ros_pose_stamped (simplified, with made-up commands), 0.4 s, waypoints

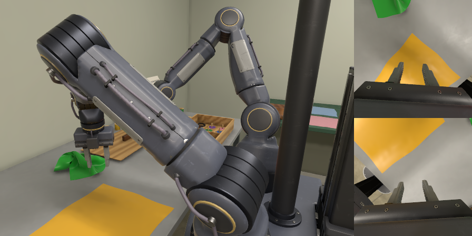R 382 -118 134, 5 8 -100, 83 -56 0, 45. L 524 27 135, 5 -9 -99, -83 -56 1, 45. Base. Camera -12 549 510, 42 -86 -30, -90 -44 1
right_pose: {position: {x: 0.3822, y: -0.1183, z: 0.1343}, orientation: {x: -0.881, y: -0.470, z: -0.042, w: 0.023}}
right_gripper: {position: 0.0445}
left_pose: {position: {x: 0.5245, y: 0.0268, z: 0.1354}, orientation: {x: 0.882, y: -0.468, z: 0.045, w: 0.028}}
left_gripper: {position: 0.0449}
base: {forward: 0.0000, left: 0.0000, turn_left: 0.000}

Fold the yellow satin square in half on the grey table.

right_pose: {position: {x: 0.3420, y: -0.0081, z: 0.1165}, orientation: {x: -0.964, y: -0.263, z: -0.023, w: 0.009}}
right_gripper: {position: 0.0451}
left_pose: {position: {x: 0.5465, y: 0.0742, z: 0.1176}, orientation: {x: 0.964, y: -0.264, z: 0.024, w: 0.010}}
base: {forward: 0.0001, left: 0.0003, turn_left: 0.000}
